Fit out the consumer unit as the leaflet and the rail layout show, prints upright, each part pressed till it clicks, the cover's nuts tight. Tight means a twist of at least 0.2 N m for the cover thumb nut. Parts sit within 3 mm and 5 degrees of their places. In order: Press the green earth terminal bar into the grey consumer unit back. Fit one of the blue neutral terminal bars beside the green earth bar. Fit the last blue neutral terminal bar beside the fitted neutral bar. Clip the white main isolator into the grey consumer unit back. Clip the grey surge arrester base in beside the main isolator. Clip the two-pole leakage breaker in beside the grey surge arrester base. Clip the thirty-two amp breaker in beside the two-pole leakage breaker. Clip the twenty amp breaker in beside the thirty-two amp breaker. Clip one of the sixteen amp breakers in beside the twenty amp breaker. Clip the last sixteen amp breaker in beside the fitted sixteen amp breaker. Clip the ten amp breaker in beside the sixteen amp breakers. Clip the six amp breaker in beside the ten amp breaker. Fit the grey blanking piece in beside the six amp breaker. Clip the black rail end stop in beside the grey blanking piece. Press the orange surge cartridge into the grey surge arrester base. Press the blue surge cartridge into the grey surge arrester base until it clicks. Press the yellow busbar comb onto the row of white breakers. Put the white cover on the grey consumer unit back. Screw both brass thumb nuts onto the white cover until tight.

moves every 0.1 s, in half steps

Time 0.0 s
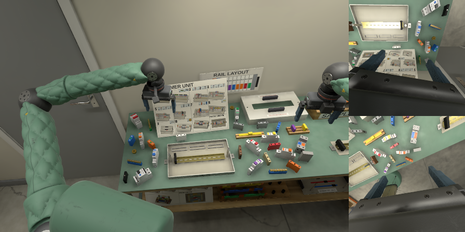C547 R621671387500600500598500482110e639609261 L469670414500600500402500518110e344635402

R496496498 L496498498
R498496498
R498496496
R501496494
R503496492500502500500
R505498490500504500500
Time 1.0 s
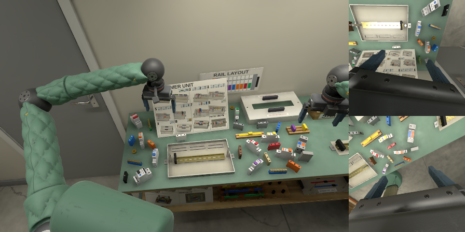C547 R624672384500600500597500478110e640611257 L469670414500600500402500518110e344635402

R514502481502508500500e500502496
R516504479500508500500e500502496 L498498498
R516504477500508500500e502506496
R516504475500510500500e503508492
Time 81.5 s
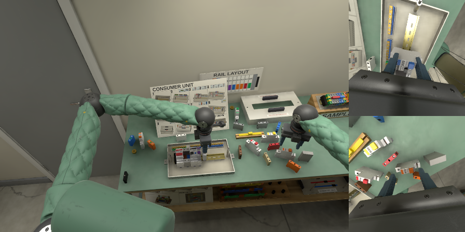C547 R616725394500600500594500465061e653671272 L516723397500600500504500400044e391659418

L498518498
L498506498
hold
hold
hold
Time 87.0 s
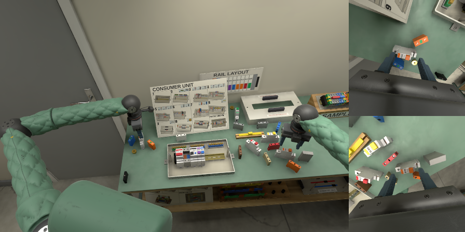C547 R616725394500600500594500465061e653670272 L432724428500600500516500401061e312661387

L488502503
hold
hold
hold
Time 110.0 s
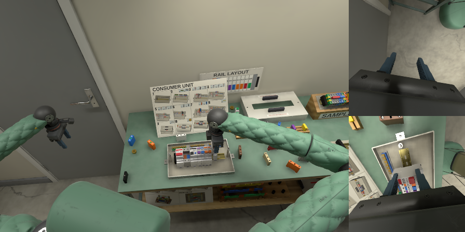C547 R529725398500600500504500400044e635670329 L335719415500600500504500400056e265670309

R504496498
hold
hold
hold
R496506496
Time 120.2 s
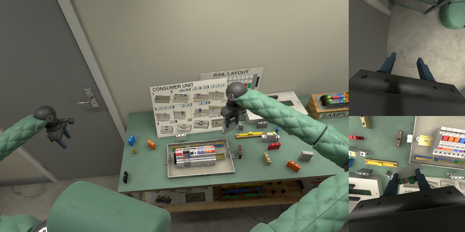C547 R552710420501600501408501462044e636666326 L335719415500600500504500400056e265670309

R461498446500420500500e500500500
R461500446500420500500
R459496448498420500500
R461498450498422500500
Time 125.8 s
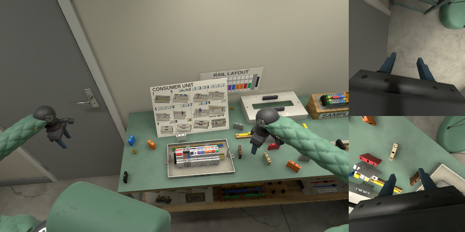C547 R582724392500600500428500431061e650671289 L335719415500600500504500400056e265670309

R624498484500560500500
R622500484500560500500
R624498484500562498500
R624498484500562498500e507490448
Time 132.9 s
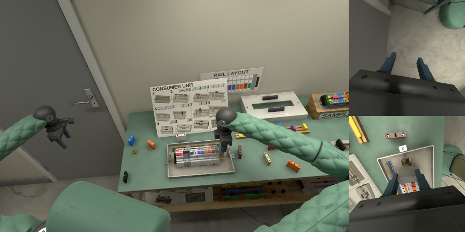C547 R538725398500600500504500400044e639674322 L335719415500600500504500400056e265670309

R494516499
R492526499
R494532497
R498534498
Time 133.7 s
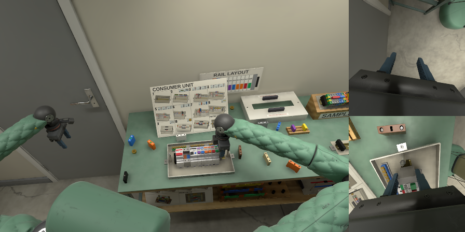C547 R537735398500600500504500400044e638679322 L335719414500600500504500400056e265670309

R502524498e495504510
R502530498
R502536498
R502538498
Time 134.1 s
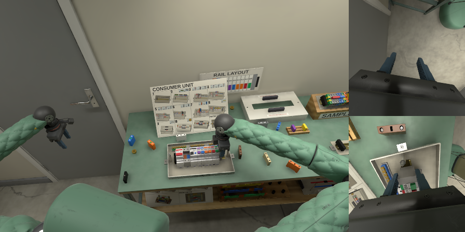C547 R537735398500600500504500400044e638678322 L335719414500600500504500400056e266670310

R502536498
R502524498
R502512498
R502502498
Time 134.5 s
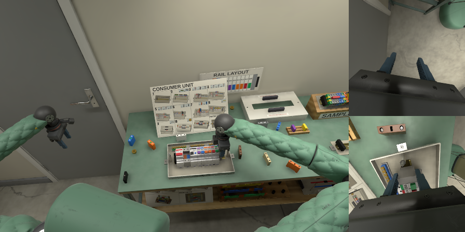C547 R537735398500600500504500400044e638678322 L335720415500600500504500400056e266670310

R500494498
R500492498
hold
hold
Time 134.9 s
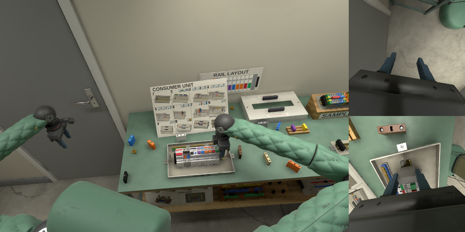C547 R537735398500600500504500400044e638678322 L335719415500600500504500400056e265670309

hold
R502492498500500500512
hold
hold
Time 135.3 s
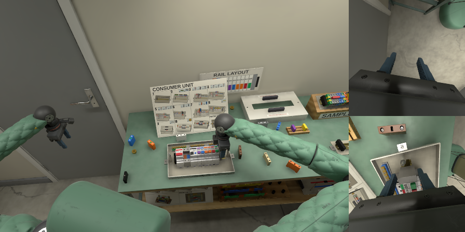C547 R537734398500600500504500400056e638678322 L335719415500600500504500400056e265670309

hold
R502496496
R502486496
R500474498
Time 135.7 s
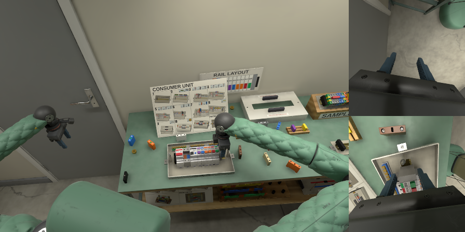C547 R537732398500600500504500400056e638677322 L335719415500600500504500400056e265670309

R494458497
R486450495500502500510
R467462491
R443482486
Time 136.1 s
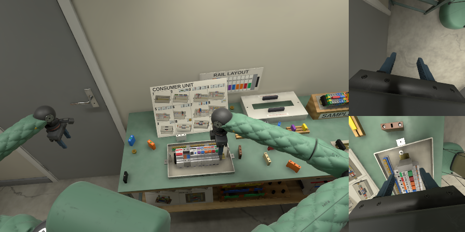C547 R533725397500600500503500400066e637674325 L335719415500600500504500400056e265670309

R415494482e459500570
R394498478e445502587
R380498476e434502598
R378500476e430506598
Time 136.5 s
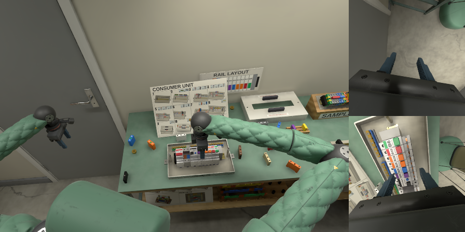C547 R508724392500600500503500400066e627674342 L335719415500600500504500400056e265670309

R380498474e418506599
R378496474500502500500e414510598
R376496474e402506599
R376498474e394506594
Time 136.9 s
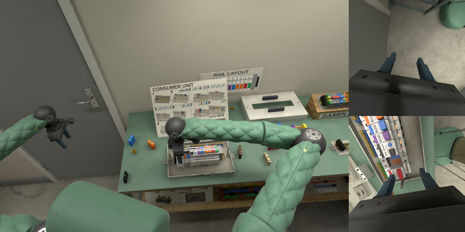C547 R482724387501600500502500400066e608675362 L335719415500600500504500400056e265670309

R378498474e391504588
R378498474
R380500474500502502500
R378494474
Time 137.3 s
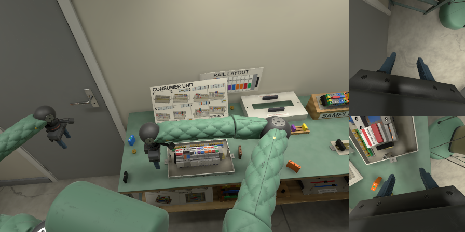C547 R455724382500600500501500400066e584675379 L335719415500600500504500400056e265670309

R376498474
R378498474
R382498474
R386498475
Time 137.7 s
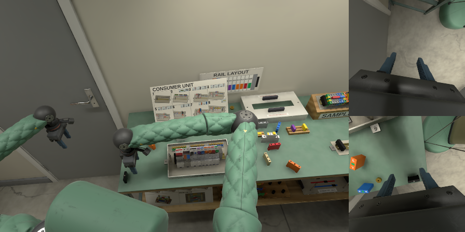C547 R429724376501600499501499400066e557676391 L335719415500600500504500400056e265670309

R404504479
R425514483502502502500
R453530489
R477540494
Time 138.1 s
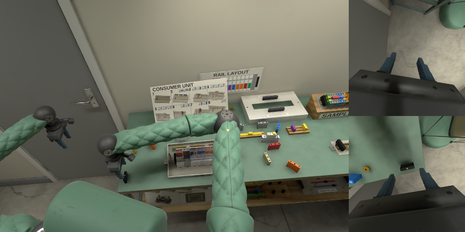C547 R415729373500600500501500400066e540678395 L335719415500600500504500400056e266670310

R492536495500500500500
R500522498
R500508498
hold
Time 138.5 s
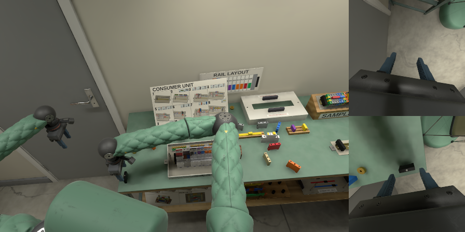C547 R414734373500600500501500400066e538681395 L335719415500600500504500400056e265670310

hold
hold
R504506498500498500500
R504518498500494500500
R504538498500494500500
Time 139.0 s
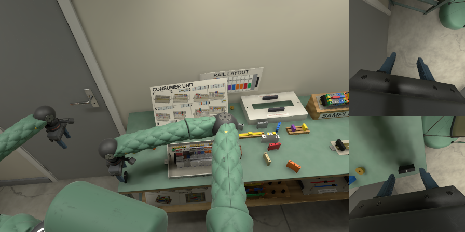C547 R414735373500600500502500400066e538682394 L335719415500600500504500400056e265670310

R502552496500496500500
R500542498
R500524498500500502460
R502510498500500502460
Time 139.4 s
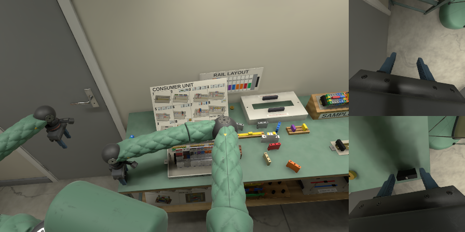C547 R414745373500600500504500400062e538687394 L335719415500600500504500400056e265670310

R502502496502500500460
R502498496502500500490
R502498498500500500490
R502488498500500500490
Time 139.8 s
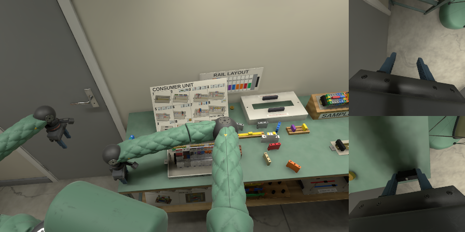C547 R414745373500600500504500400049e539687394 L335719415500600500504500400056e265670310

R502472498
R506440499
R516412500
R538398504
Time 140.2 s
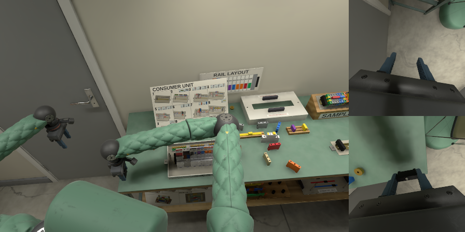C547 R416734373500600500504500400049e540681394 L335719415500600500504500400056e265670310

R563400510
R593428515
R613458517
R625482520
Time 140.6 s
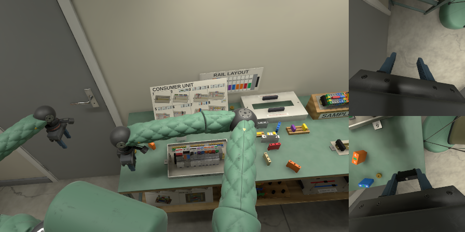C547 R433719377499600500504500400049e559673390 L335719415500600500504500400056e265670310

R631492521
R629498521
R629498521
R631498521e618502427
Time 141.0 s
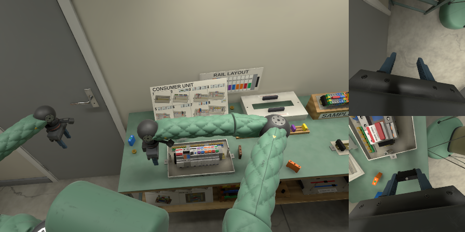C547 R461718382499600500504500400049e587673378 L335719415500600500504500400056e265670309

R631498521e608498422
R630498523e607498416
R628498523
R630496523
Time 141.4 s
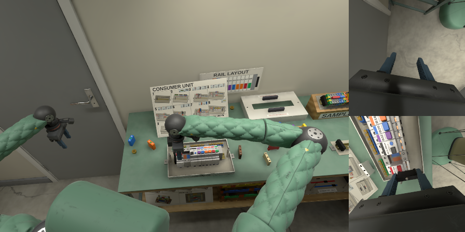C547 R489719388499600500504500400049e611673359 L335719415500600500504500400056e265670309

R631498521
R629498521
R631498521e565498408
R629498521e559494411 Le503498510
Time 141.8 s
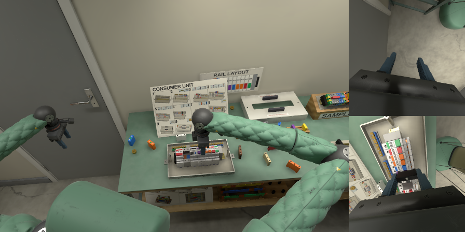C547 R516719393499600500504500400049e629673338 L335719415500600500504500400056e265669309

R621498520e546496422
R601502516e536504435 Le503506510
R579500514
R550520507
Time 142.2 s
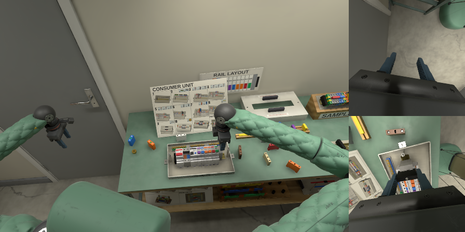C547 R537719398499600500504500400049e639672322 L335719415500600500504500400056e265670309

R526546501
R508554501
R504556500
R500544498
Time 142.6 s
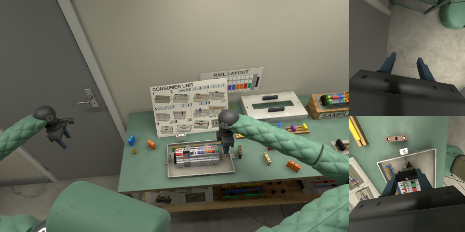C547 R541728398500600500504500400049e640677319 L335719415500600500504500400056e265670309

R500522496
R500508496
hold
hold
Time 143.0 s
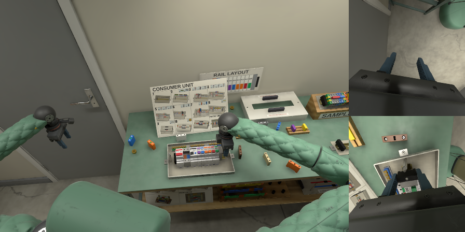C547 R541733398500600500504500400049e640679319 L335719415500600500504500400056e265670309

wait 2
R498506498
R496516496
R496526496
R498532498e493508511
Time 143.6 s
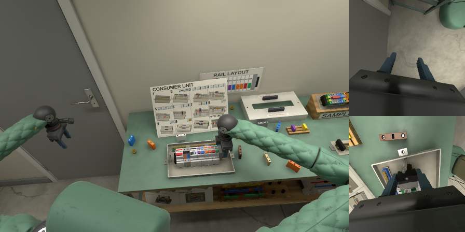C547 R540737398500600500504500400049e639680319 L335719415500600500504500400056e265670309

R500532498e495512508
R500528498500500500500e495514508
R500524498
R500520498
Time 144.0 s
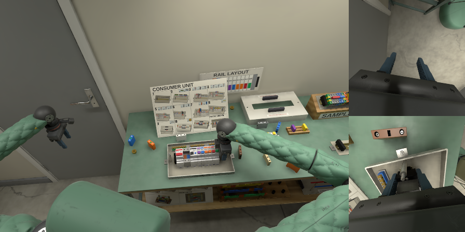C547 R539743398500600500504500400049e639682320 L335719415500600500504500400056e265670309

R502520498
R502528498
R502534498
R504538498
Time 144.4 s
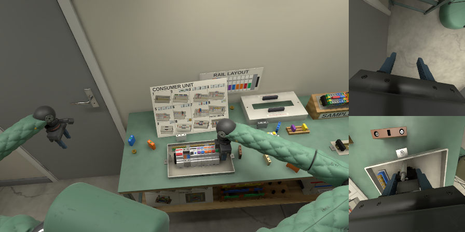C547 R539743398500600500504500400049e639683320 L335719414500600500504500400056e266669310

hold
R504536496
R504526496
R504512496
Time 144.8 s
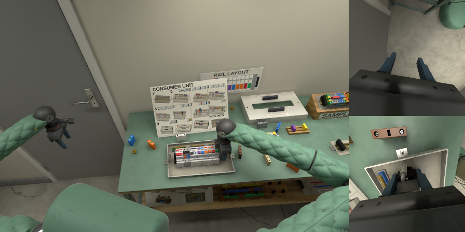C547 R539743398500600500504500400049e639683320 L335720415500600500504500400056e266670310

R504502498
R502494498
R502492498
hold
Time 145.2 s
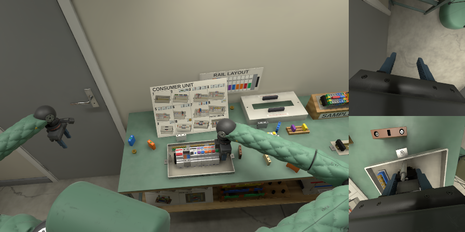C547 R539743398500600500504500400049e639683320 L335719415500600500504500400056e265670310

hold
hold
R504492498500500500512
hold
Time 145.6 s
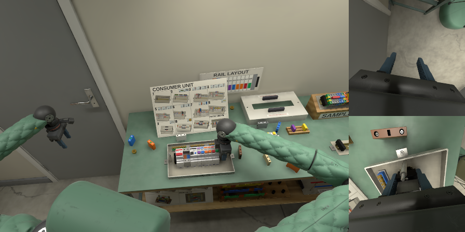C547 R540743398500600500504500400057e639683320 L335719415500600500504500400056e265670309

hold
hold
R500498496 L502498498500500500505
R500488498 L506498499500498500500
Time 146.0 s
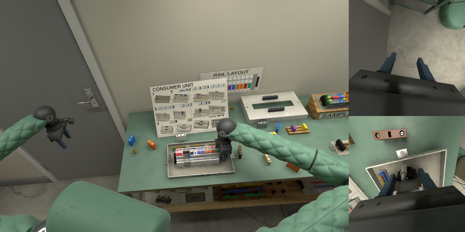C547 R540743398500600500504500400061e639682320 L335719415500600500504500400056e265670309

R500474498 L512496499
R500444498 L532496499502494500500
R502422498e501468506 L556496499502488500500
R502424498e501466506 L584496500500482500500
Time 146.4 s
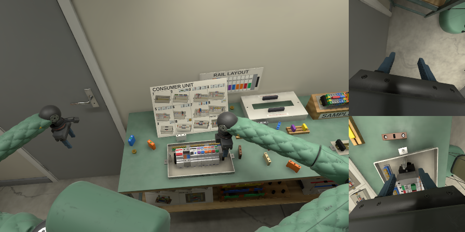C547 R540730398500600500504500400061e639678320 L344719415500600500511500401061e266669313

R502438498 L608496503500478500500
R506466501500506500500 L622498504500476500500
R514488505500512500476 L628498504500476500500
R527498517500526500500 L628496502500476500500e546484609
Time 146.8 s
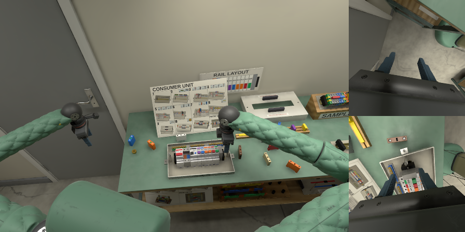C547 R542724399500600500498500400061e640674320 L370719417499600500528500404061e272666332

R540498526500542500500 L626496502500474498500e555480612
R557496536500558500500 L626496502500474498500e561484612
R568496545502570500500 L630496503500474498500e569484615
R574498547502574500500 L626496502500476500500e577488614
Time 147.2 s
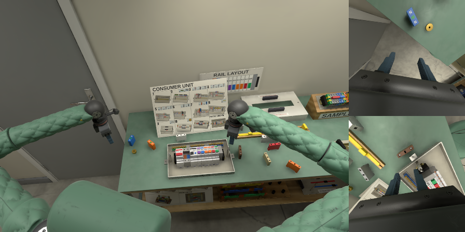C547 R554724408500600500454500411037e641674317 L397719418500600500546500411061e284663355

R576498550500578500500 L628496502500476500500e583488613
R575498552500578498500 L628498502500474500500e592484609
R573498551500578498500 L628496502502474498500
R572498549502576500500 L624496504502474498500
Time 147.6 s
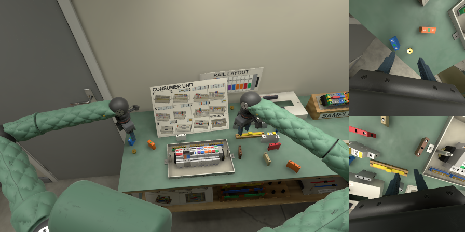C547 R570724420500600499413499451037e641675316 L424719420500600500562500421061e302659378

R568498545502572500500 L616500503500476500500
R557506538500562498500e492500517 L598510502500480500500e591500573
R543518530500548498500 L574524499500484498500e571506553
R526534521502532498500 L546540498500490498500e553520537
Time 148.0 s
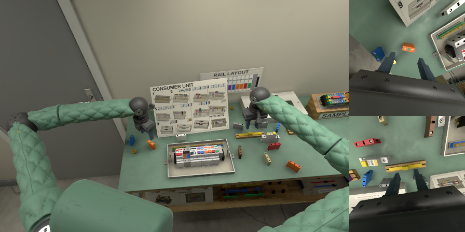C547 R581728428500600499400500491037e641674316 L444723421500600500572500431061e320658393

R511542509502516498500 L522548500e532528523
R502534502 L506538499e515520512
R500518500500502500500 L500522498e509512507
R498508498 L496508498e506512505
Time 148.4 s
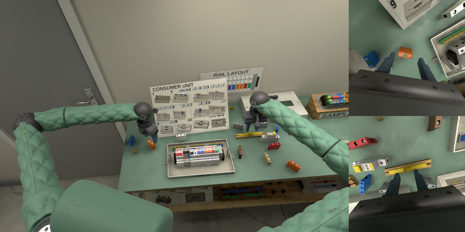C547 R583735429500600500400500496037e641677316 L446731421500600500573500431061e323662395

hold
hold
L498498500500498500500
hold
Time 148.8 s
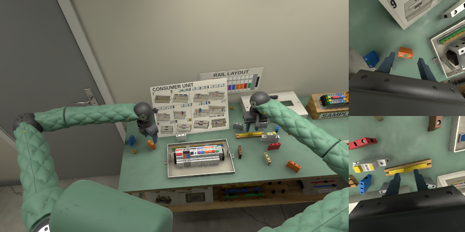C547 R583735429500600500400500496037e641677316 L446731421500600500573500432061e323662395

hold
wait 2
R496496498 L496496498
R494496499 L494498497
R494496499
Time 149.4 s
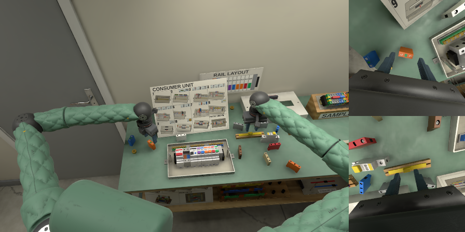C547 R582735429500600500400500496037e641677317 L446731421500600500573500432061e323662395

hold
hold
R498496498 L496506500
L494518499500502500500
L494538499
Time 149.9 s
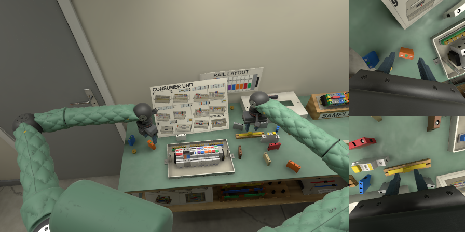C547 R582735429500600500400500496037e641677317 L445733421500600500573500432061e322663395

L496552500
L498546498
L498526498502502500460
L498510498502502500460
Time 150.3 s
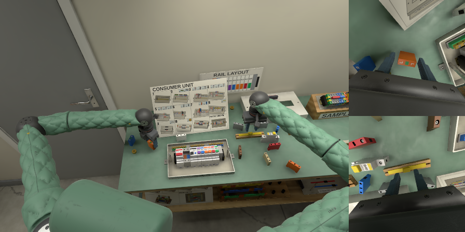C547 R582735429500600500400500496037e641677317 L445742421499600500572500431061e323668395

L498502498500500498460
L498498498500500498460
L496498498500500500490
L498498498500500500490
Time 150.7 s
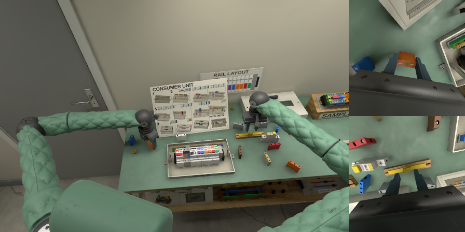C547 R582735429500600500400500496037e641677317 L445742421500600500572500431044e323668395

L498496500500500500490
L498488500
Re495504512 L498474498e506488505
L503444494e510474505
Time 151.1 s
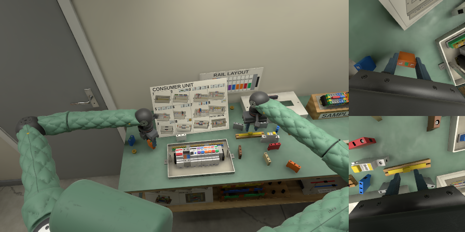C547 R582735429500600500400500496037e641677317 L445740421500600500572500431044e323667395

L509416491500504500500e510462505
L528402483500514500500
L547402472500524500500
L572424459500534500500
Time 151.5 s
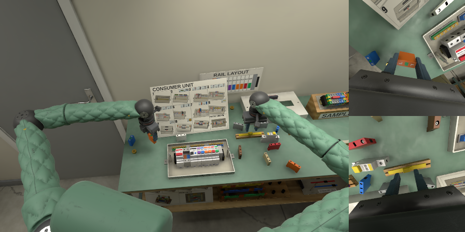C547 R582735429500600500400500496037e641678317 L451721418500600500565500424044e327658397

L589454448500542500500
L604476442500550500500e605490552
L607490438500552500500e614490549
L602498440498550500500e610500545
